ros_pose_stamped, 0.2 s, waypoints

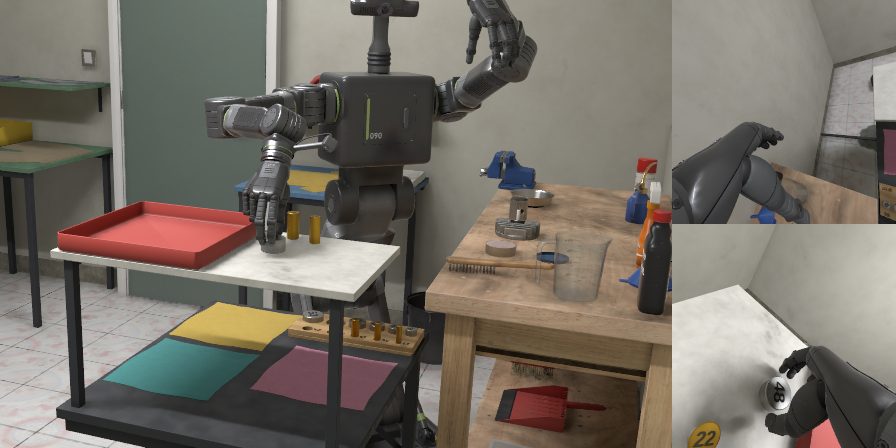R 589 -524 353, 0 0 -100, 79 -61 0, 60, tips 15 10 124, 24 84 125, 6 84 126, -10 40 66, -22 39 60. L 505 -10 680, 0 0 -100, -100 0 0, 96, tips 15 12 123, 21 -106 124, 4 -106 125, -13 -107 122, -28 -104 102. Base. Camera 2014 -1050 767, -88 41 -25, 41 91 3
right_pose: {position: {x: 0.5891, y: -0.5244, z: 0.3532}, orientation: {x: 0.898, y: 0.440, z: 0.000, w: 0.003}}
right_gripper: {position: 0.0595}
right_thumb: {thumb_x: 0.0149, thumb_y: 0.0097, thumb_z: 0.1244}
right_index: {index_x: 0.0242, index_y: 0.0841, index_z: 0.1253}
right_middle: {middle_x: 0.0063, middle_y: 0.0844, middle_z: 0.1257}
right_ring: {ring_x: -0.0100, ring_y: 0.0402, ring_z: 0.0659}
right_little: {little_x: -0.0216, little_y: 0.0390, little_z: 0.0596}
left_pose: {position: {x: 0.5047, y: -0.0105, z: 0.6798}, orientation: {x: 0.707, y: -0.707, z: -0.003, w: 0.000}}
left_gripper: {position: 0.0960}
left_thumb: {thumb_x: 0.0150, thumb_y: 0.0120, thumb_z: 0.1231}
left_index: {index_x: 0.0211, index_y: -0.1057, index_z: 0.1242}
left_middle: {middle_x: 0.0040, middle_y: -0.1062, middle_z: 0.1253}
left_ring: {ring_x: -0.0125, ring_y: -0.1069, ring_z: 0.1215}
left_little: {little_x: -0.0281, little_y: -0.1044, little_z: 0.1022}
base: {forward: 0.0000, left: 0.0000, turn_left: 0.000}

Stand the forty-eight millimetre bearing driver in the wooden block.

right_pose: {position: {x: 0.5892, y: -0.5240, z: 0.3494}, orientation: {x: 0.898, y: 0.440, z: 0.000, w: 0.003}}
right_gripper: {position: 0.0594}
right_thumb: {thumb_x: 0.0149, thumb_y: 0.0096, thumb_z: 0.1244}
right_index: {index_x: 0.0241, index_y: 0.0839, index_z: 0.1253}
right_middle: {middle_x: 0.0063, middle_y: 0.0848, middle_z: 0.1257}
right_ring: {ring_x: -0.0100, ring_y: 0.0401, ring_z: 0.0659}
right_little: {little_x: -0.0215, little_y: 0.0390, little_z: 0.0601}
left_pose: {position: {x: 0.5047, y: -0.0104, z: 0.6797}, orientation: {x: 0.707, y: -0.707, z: -0.003, w: 0.000}}
